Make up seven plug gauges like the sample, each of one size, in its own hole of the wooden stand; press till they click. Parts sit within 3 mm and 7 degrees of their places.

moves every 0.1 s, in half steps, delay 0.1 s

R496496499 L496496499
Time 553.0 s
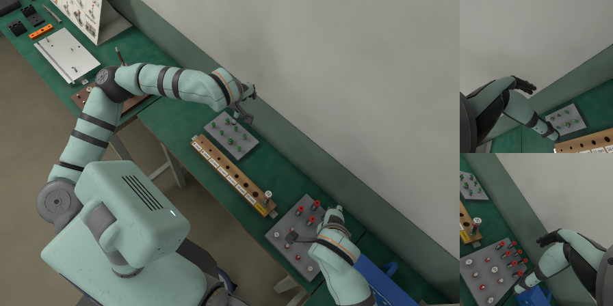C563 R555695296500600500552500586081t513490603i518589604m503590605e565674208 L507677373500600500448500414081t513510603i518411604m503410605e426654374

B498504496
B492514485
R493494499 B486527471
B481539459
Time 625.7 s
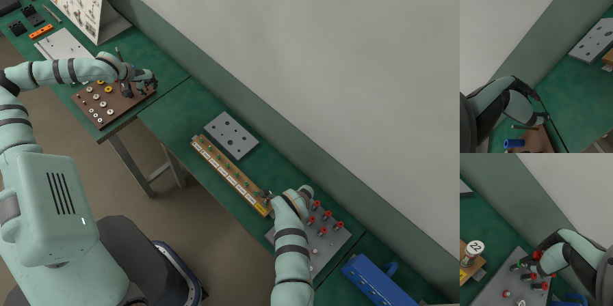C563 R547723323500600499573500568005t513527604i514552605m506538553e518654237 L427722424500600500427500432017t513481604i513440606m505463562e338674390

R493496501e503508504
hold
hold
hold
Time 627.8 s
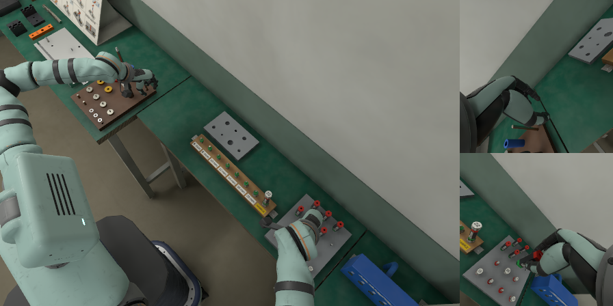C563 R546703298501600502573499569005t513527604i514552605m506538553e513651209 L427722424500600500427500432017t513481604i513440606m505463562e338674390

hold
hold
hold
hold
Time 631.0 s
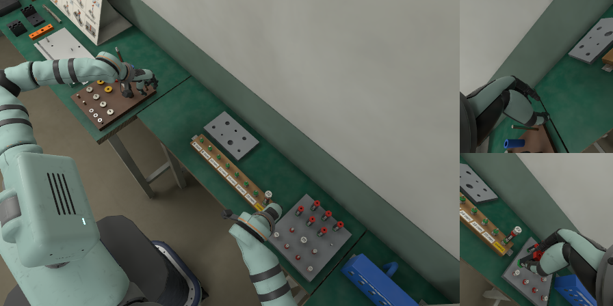C563 R523717310500600500573500568005t514527604i513552605m506538553e528690221 L427722424500600500427500432017t513481604i513440606m505463562e338675390

R444484585e503506618
R444496585t499510497i502489496e494504613
R444504585e487508610
R445508584e479508605
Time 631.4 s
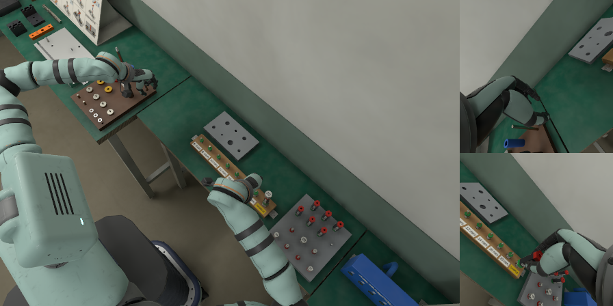C563 R510716330500600500573500569005t513527604i513551605m506538553e529690247 L427722424500600500427500432017t513481604i513440606m505463562e338674390

R445510584e470510600
R444510585e463510596
R443510583e457510590
R443510583e451512585
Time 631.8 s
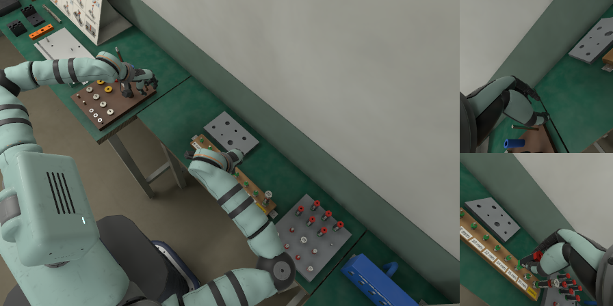C563 R498718350500600500573500569005t512527604i513551605m506538553e523691270 L427722424500600500427500432017t513481604i513440606m505463562e338674390

R445510584t502510498e444512581
R445510584e437510577
R446510582
R447512583
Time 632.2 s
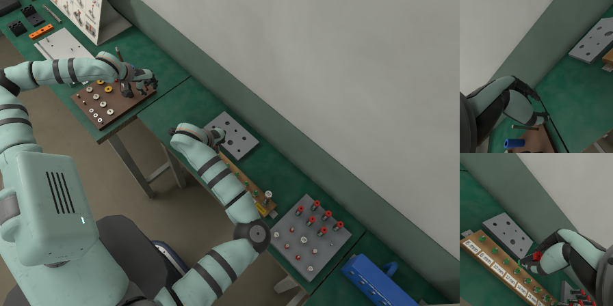C563 R485721369500600499573500569005t512526605i513551605m506538553e510692289 L427722424500600500427500432017t513481604i513440606m505463562e338674390

R451518576e431498558
R456524563t502511496i501490497e438498546
R470528543
R482532524
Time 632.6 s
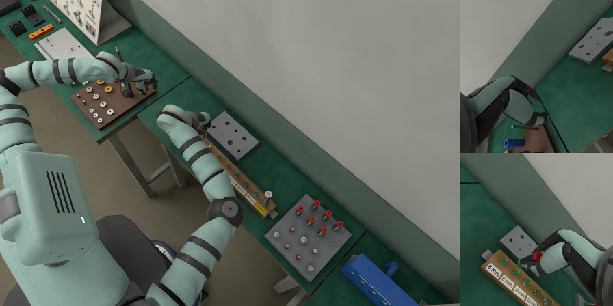C563 R474726385501600500573500568005t513527605i513551605m506538553e495691303 L427722424500600500427500432017t513481604i513440606m505463562e338674390

R491532513
R493528508
R495518504
hold
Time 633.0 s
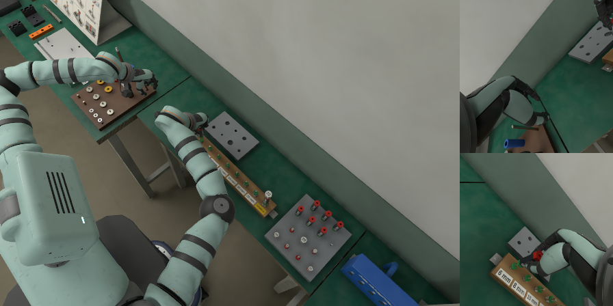C563 R472733389500600500573500569005t513527604i513552605m506538553e490694305 L427722424500600500427500432017t513481604i513440606m505463562e338674390

hold
hold
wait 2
R503496495
hold
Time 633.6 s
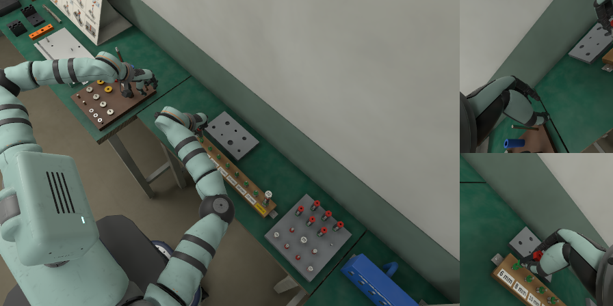C563 R472734389500600501573499569005t513527604i513552605m506538553e489694305 L427722424500600500427500432017t513481604i513440606m505463562e338674390

hold
R499502493
R499506493
R500506496
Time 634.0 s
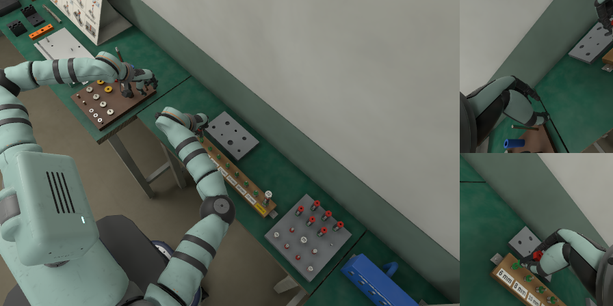C563 R472734389500600501573499569005t513527604i513552605m506538553e490695305 L427722424500600500427500432017t513481604i513440606m505463562e338674390

R500506496
R500506496
R499504497
R499502497
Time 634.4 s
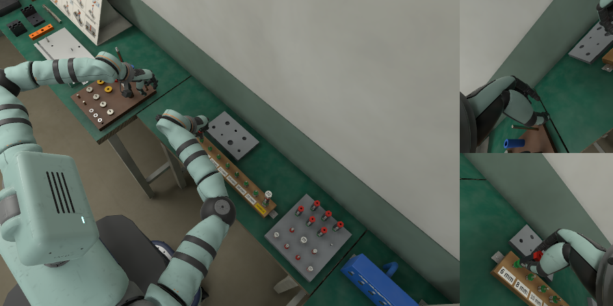C563 R472736388500600501573499569005t513527604i513552605m506538553e490696305 L427722424500600500427500432017t513481604i513440606m505463562e338674390

hold
R500496496
hold
Rt501512496i502487495
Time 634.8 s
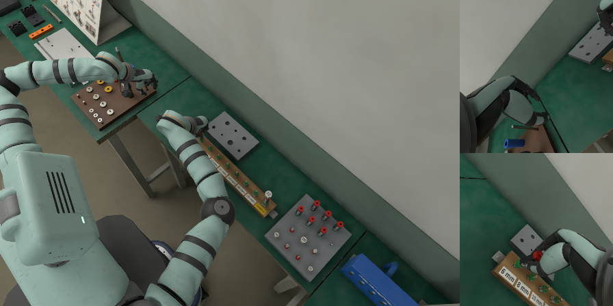C563 R472737388500600501573499569005t513527604i513552605m506538553e490696305 L427722424500600500427500432017t513481604i513440606m505463562e338674390

R499502497t502520493i504480491
R499510497t502523491i504477489
R500514496i504478490
R500514496
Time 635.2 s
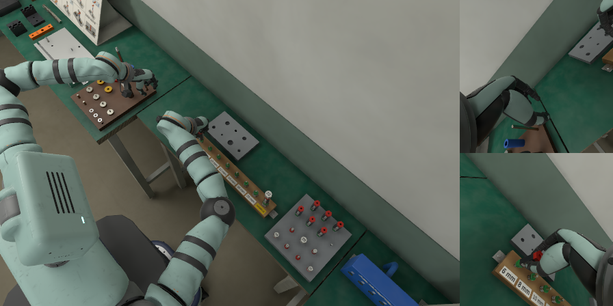C563 R472738389500600501573500569004t513527604i513551605m506538553e490697305 L427722424500600500427500432017t513481604i513440606m505463562e338674390

R500514496
R500518496
R501520498
hold
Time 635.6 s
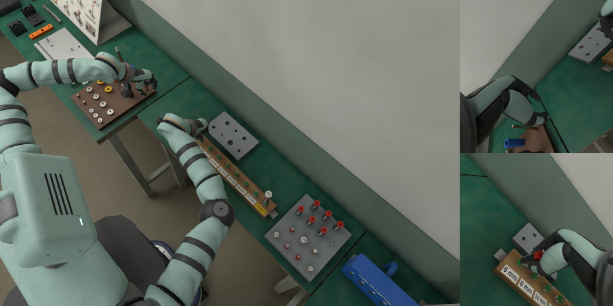C563 R472740388500600501573499569004t512528604i515551605m506538552e489699304 L427722424500600500427500432017t513481604i513440606m505463562e338675390

R501504498
R501492498
R502486496
R500482496
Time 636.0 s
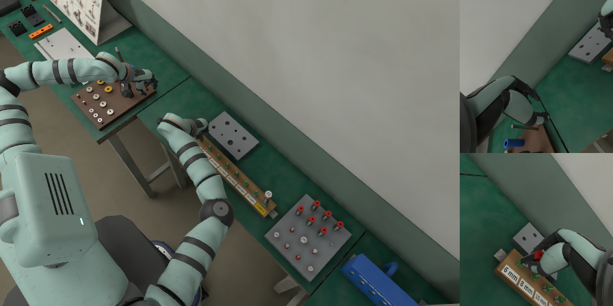C563 R472740388500600501573499569004t512527604i515551605m506538553e489698304 L427722424500600500427500432017t513481604i513440606m505463562e338675390

R498482495
hold
hold
hold
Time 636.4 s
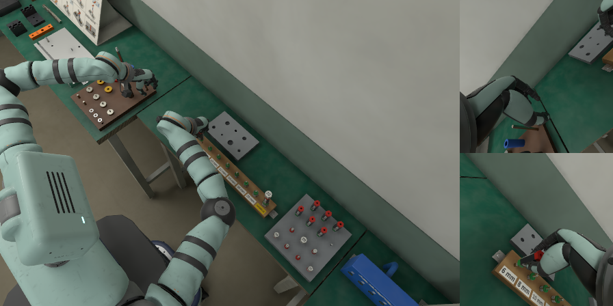C563 R472738388500600501573499569004t511527604i515551605m506538553e490697304 L427722424500600500427500432017t513481604i513440606m505463562e338674390

hold
R499504497
R498512499t503518494i501483494
Rt501506498i500494498
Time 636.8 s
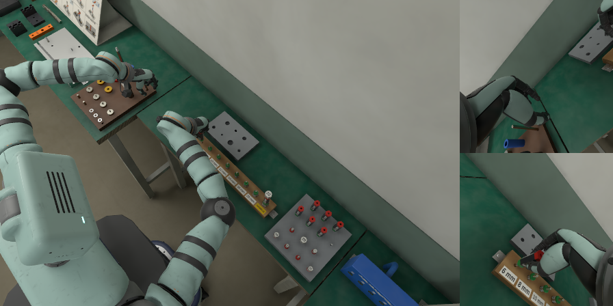C563 R472739388500600501573499569004t511527604i515551605m506538553e490698304 L427722424500600500427500432017t513481604i513440606m505463562e338674390

R499500497t500499500i501500500
Rt500499500i502501500
Rt500499500i501501500
Rt500498500i500502500
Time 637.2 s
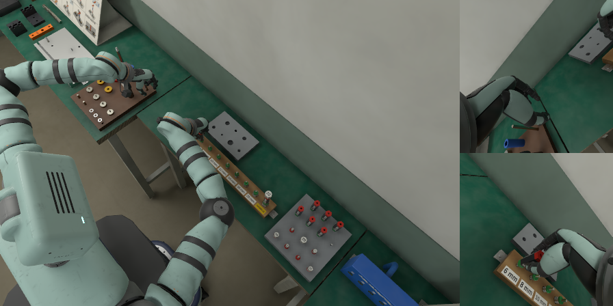C563 R472740389500600501573499569007t511525604i514553605m506538553e489698305 L427722424500600500427500432017t513481604i513440606m505463562e338674390

Rt500493500i500506500m500500501
Rt501492500i499508500m500499505
Ri499506500m500498506
R500496496m500499506
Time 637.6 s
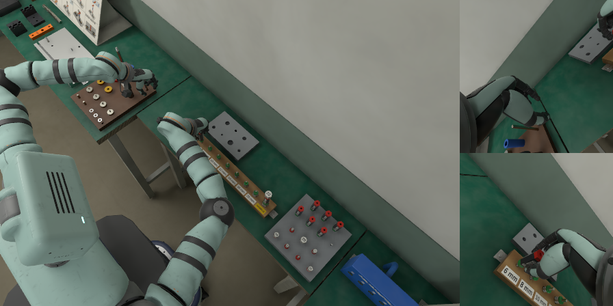C563 R472740389500600501573499569017t511519604i514559605m506537556e489698305 L427722424500600500427500432017t513481604i513440606m505463562e338674390

Rt501499500i499501500m500499504
Rt501500500m500500504
Rm499500504
Rm499501505
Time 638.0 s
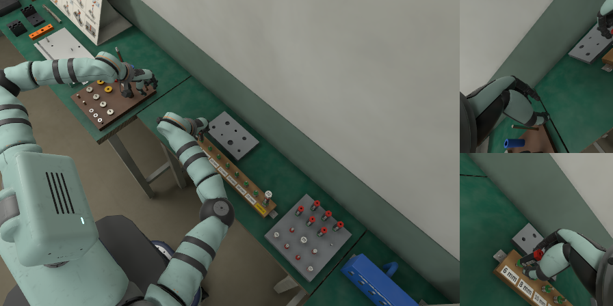C563 R472739389500600501573499569019t512517604i513561605m506536559e489698304 L427722424500600500427500432017t513481604i513440606m505463562e338674390

hold
Rm500502505
R499498497
R500476496
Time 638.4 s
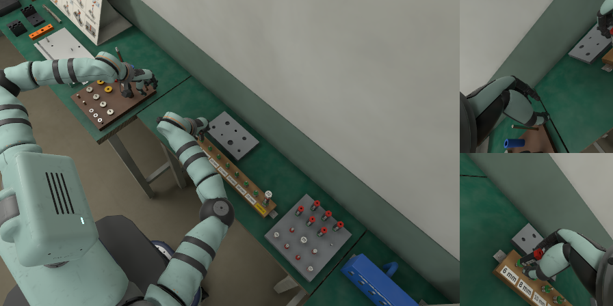C563 R472739389500600501573499569019t512517604i513561605m505536562e489698305 L427722424500600500427500432017t513481604i513440606m505463562e338674390

R507452492
R529444473m500500499e536474485
R555452450e561480465
R574470436m500500498
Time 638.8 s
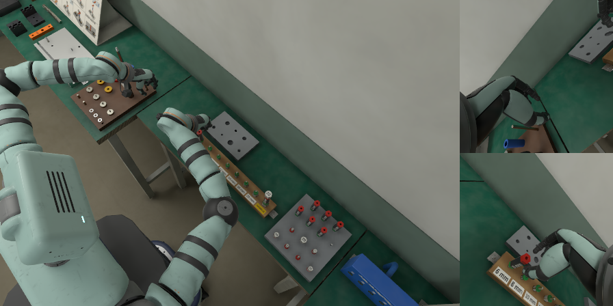C563 R475731386500600501573499569019t512517604i513561605m505537565e494694303 L427722424500600500427500432017t513481604i513440606m505463562e338674390

R583484429m500499498
R585492428
R585492428
R585490428
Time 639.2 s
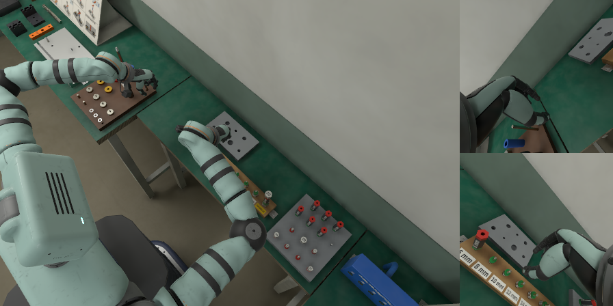C563 R493727372500600502573499569019t512517604i513561605m505537563e510695289 L427722424500600500427500432017t513481604i513440606m505463562e338674390

R585490428
R585492428
R585492428
R585492428
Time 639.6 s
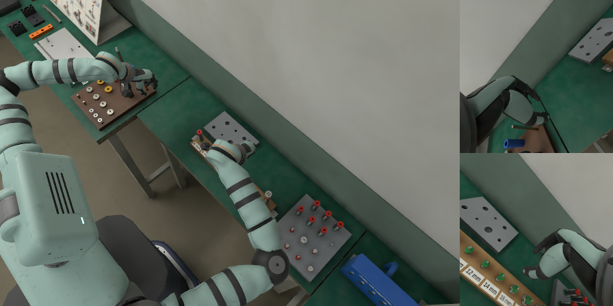C563 R511726357500600502573499569019t512517604i513561605m505536562e522695271 L427722424500600500427500432017t513481604i513440606m505463562e338674390

R585492428
R583494429
R583498429
R584510430
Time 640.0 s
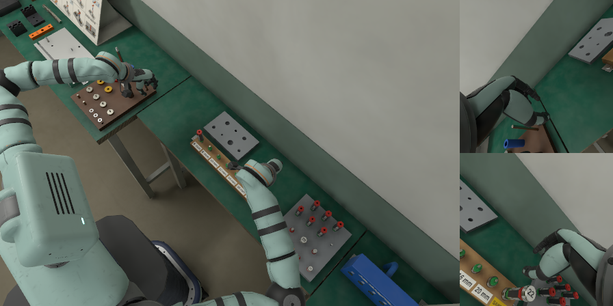C563 R530725341500600501573499569019t512517604i513561605m505536562e528695252 L427722424500600500427500432017t513481604i513440606m505463562e338674390

R581522433
R573526438
R564526446
R542530466
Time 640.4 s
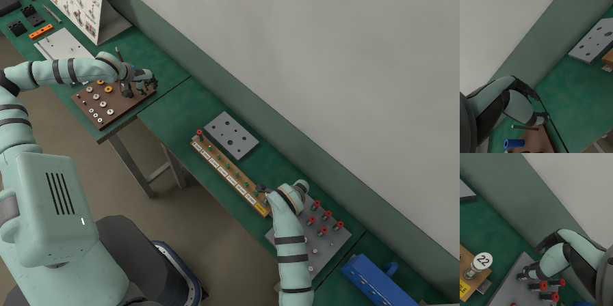C563 R550730325500600501573500569019t512517604i513561605m505536562e529696233 L427722424500600500427500432017t513481604i513440606m505463562e338674390

R518532485
R504522493
R499508497
hold
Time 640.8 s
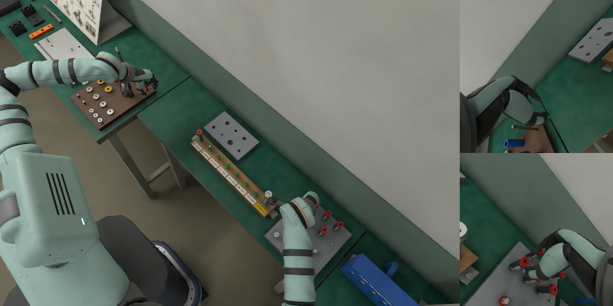C563 R554736322500600501573500569019t512517604i513561605m505536562e528699231 L427722424500600500427500432017t513481604i513440606m505463562e338674390

hold
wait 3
R497498501
hold
hold
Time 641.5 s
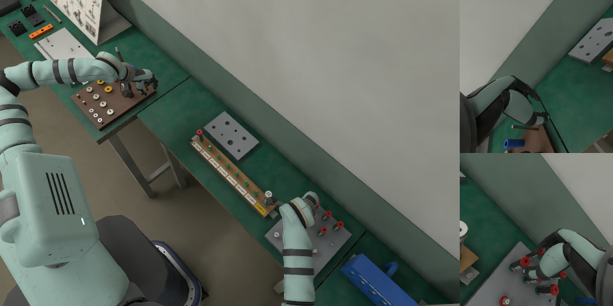C563 R554736322500600501573500569019t512517604i513561605m505536562e528699231 L427722424500600500427500432017t513481604i513440606m505463562e338674390

hold
R497512496
R497528496
R499534497
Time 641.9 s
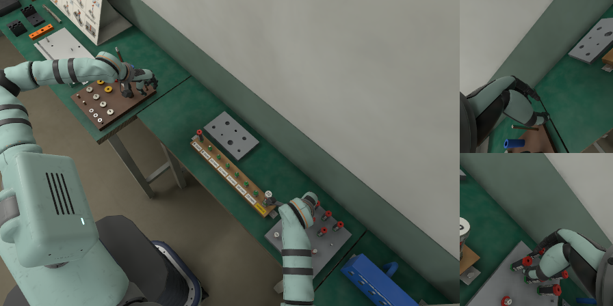C563 R554740322500600501573500569019t512517604i513561605m505536562e528700231 L427722424500600500427500432017t513481604i513440606m505463562e338674390

R501532498t500502500i500498500
R499520497t500504500i500496500
R498506499t500501500i500499500
R498498499t500503500i500497500
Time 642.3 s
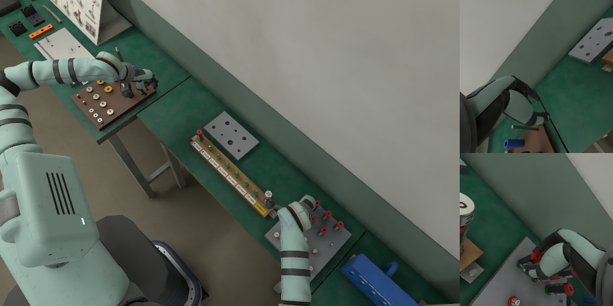C563 R554745322500600501573500569015t513520604i513559605m505536562e527703231 L427722424500600500427500432017t513481604i513440606m505463562e338674390

Rt500499500i500501500
Rt500502500i500498500
Rt500504500i500495500
Ri500495500
Rt500504500i500495500
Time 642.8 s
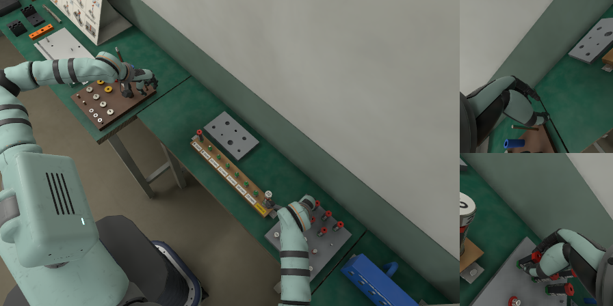C563 R554745322500600501573500569011t513522604i513556605m505536562e527703231 L427722424500600500427500432017t513481604i513440606m505463562e338674390

Rt500504500i500495500
Ri500495500
Rt500499500i500498500
Rt500504499i500496499
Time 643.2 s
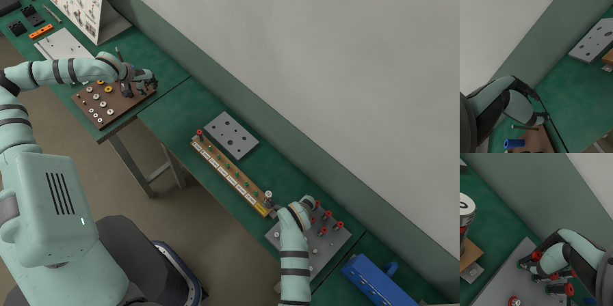C563 R554745322500600501573500569007t513525605i513552606m505536562e527703231 L427722424500600500427500432017t513481604i513440606m505463562e338674390

Rt501509497i501492497m500500498
Rt501512496i502490496m500500497
Rt501511497
Ri502490497m500500497
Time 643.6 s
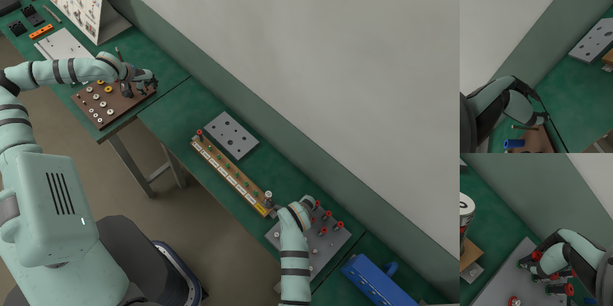C563 R554745322500600501573500569005t513526604i513551605m505536560e527703231 L427722424500600500427500432017t513481604i513440606m505463562e338674390

hold
Rm500500497
hold
R499496497
R499484497m500500498
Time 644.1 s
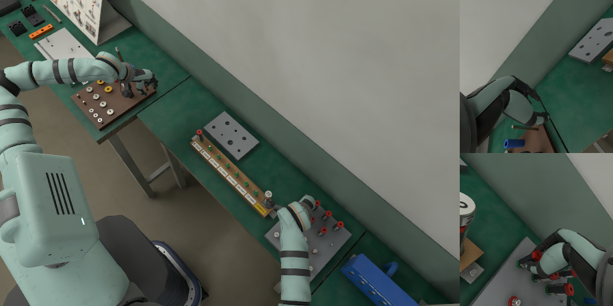C563 R554745322500600501573500569005t513526604i514551605m505537557e527703231 L427722424500600500427500432017t513481604i513440606m505463562e338674390

R496470500
R484456509
R468446521m500501498
R447448537
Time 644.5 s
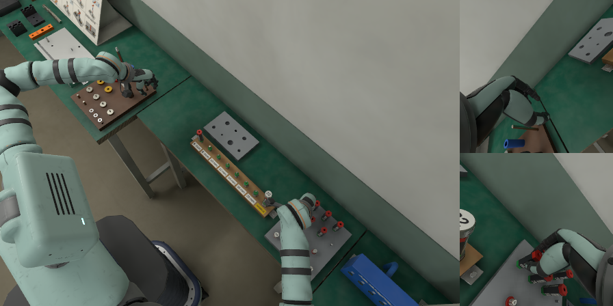C563 R553739323500600501573499569005t513526604i514551605m505537555e528701232 L427722424500600500427500432017t513481604i513440606m505463562e338674390

R431456551
R424466559
R420476561
R418484562
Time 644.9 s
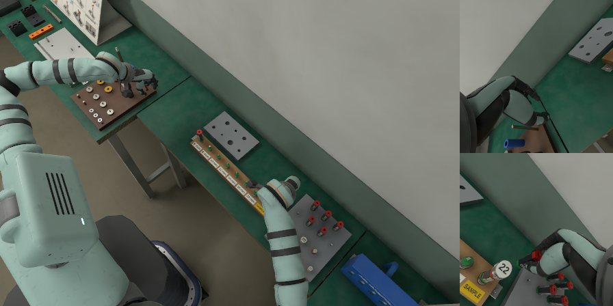C563 R539730334500600501573499569005t513526604i514551605m505538553e529698243 L427722424500600500427500432017t513481604i513440606m505463562e338674390

R416490561
R418494562
R418494562
R419494560
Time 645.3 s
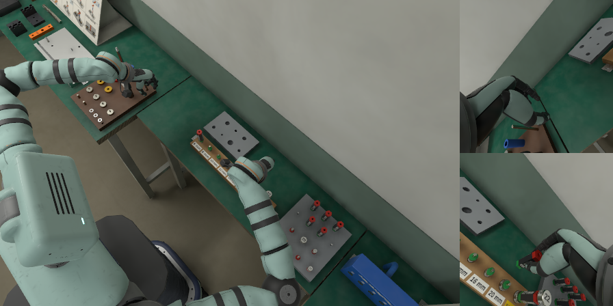C563 R521728348500600501573500569005t513526604i514551605m505538553e525697261 L427722424500600500427500432017t513481604i513440606m505463562e338674390

R419494560
R417494559
R417492559
R419492560
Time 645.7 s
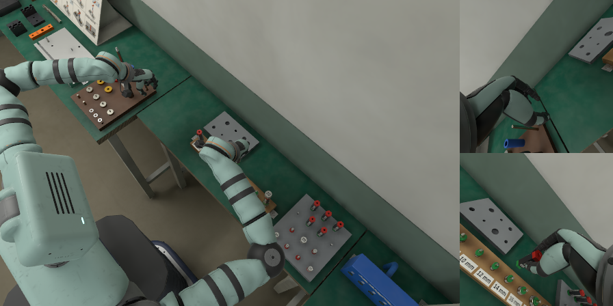C563 R502728363500600500573500568005t513526604i514551605m505538553e517696279 L427722424500600500427500432017t513481604i513440606m505463562e338674390

R421494559
R427502553
R439508544
R463522525
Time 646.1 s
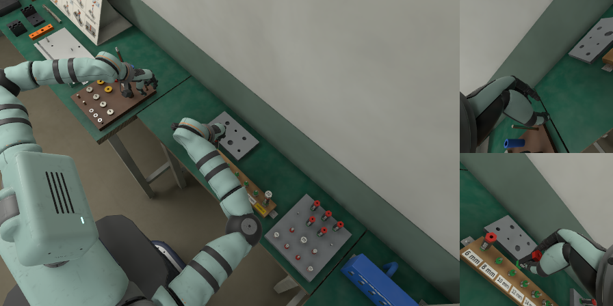C563 R485728377500600500573500568005t513526604i514551605m505538553e504694295 L427722424500600500427500432017t513481604i513440606m505463562e338674390

R487530507
R501520498
R502506496
R500500496
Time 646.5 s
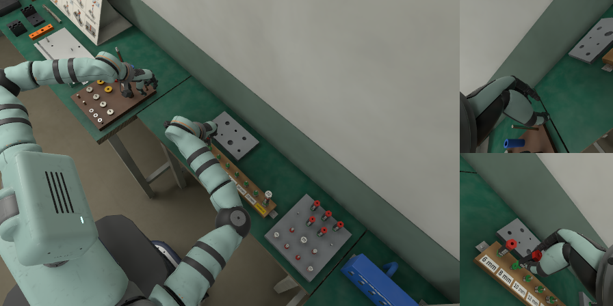C563 R480733381500600501573500569005t513526604i514551605m505538553e499697298 L427722424500600500427500432017t513481604i513440606m505463562e338674390

hold
hold
hold
Rt502510497
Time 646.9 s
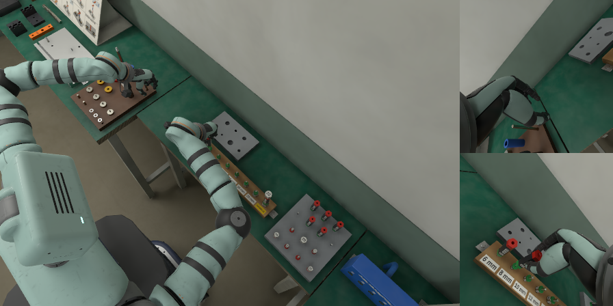C563 R480734380500600501573499569005t513526604i514551605m505538553e500697298 L427722424500600500427500432017t513481604i513440606m505463562e338674390

hold
hold
R502496496
hold
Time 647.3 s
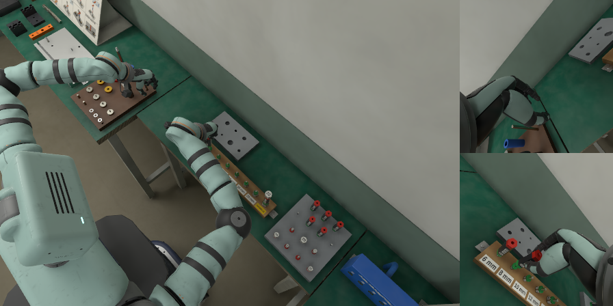C563 R480734380500600501573499569005t514526604i514551605m505538553e500697298 L427722424500600500427500432017t513481604i513440606m505463562e338674390

R500496496
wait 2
R500500496
R502504496
R501506498
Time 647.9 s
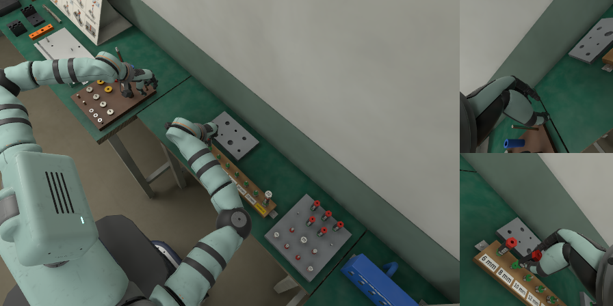C563 R480734380500600501573499569005t514526604i514551605m505538553e500697298 L427722424500600500427500432017t513481604i513440606m505463562e338674390

R499506497
R499506497
R499506497
R500502496
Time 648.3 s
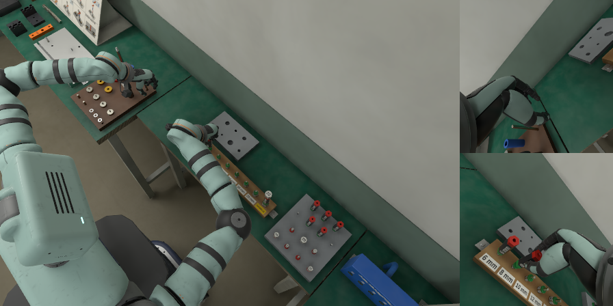C563 R481736380500600501573500569005t514526604i514551605m505538553e500698298 L427722424500600500427500432017t513481604i513440606m505463562e338674390

hold
hold
R500502496t501513496i501487495
R498510495t502520493i503480491
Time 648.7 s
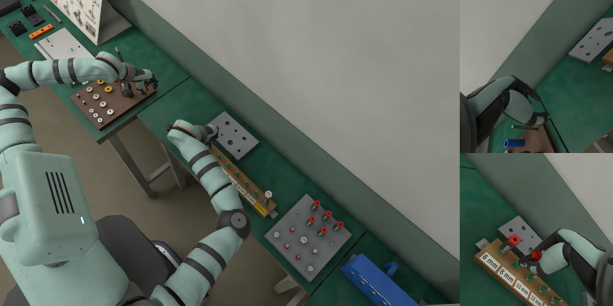C563 R481737380500600501573499569005t514526604i514551605m505538553e500699297 L427722424500600500427500432017t513481604i513440606m505463562e338674390

R498514495t503523491i504477489
R498516495i504478490
R497516496
R499520497
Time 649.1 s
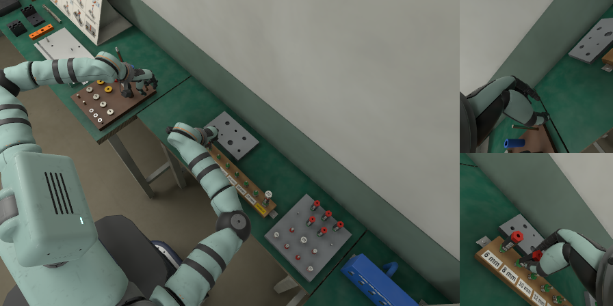C563 R480739380500600501573499569004t514527604i514550605m505538553e500700297 L427722424500600500427500432017t513481604i513440606m505463562e338674390

R501520498
R501512498
R500500496
R500488496
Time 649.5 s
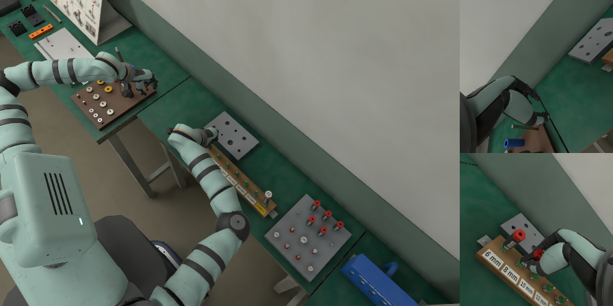C563 R480741380500600501573499569005t515527604i514550605m505538553e499701297 L427722424500600500427500432017t513481604i513440606m505463562e338675390

R499482497
R499478497
R497482496
hold
